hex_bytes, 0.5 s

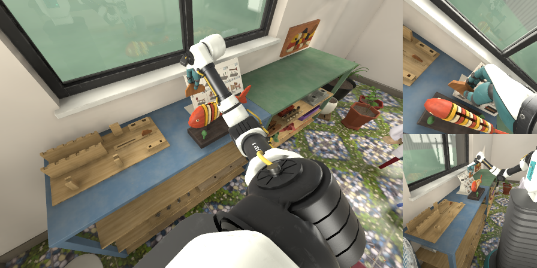R -33 413 650, 0 100 -1, -54 0 84, 4, tips 15 36 124, 24 55 125, 6 55 126, -10 40 62, -20 38 56. Base. Head -43 49. Camera 739, 0 76 65, 100 0 0

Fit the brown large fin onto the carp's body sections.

8187ED7E78017F2802FFF8008008008008008008008008008008008008008008006E4723720800800
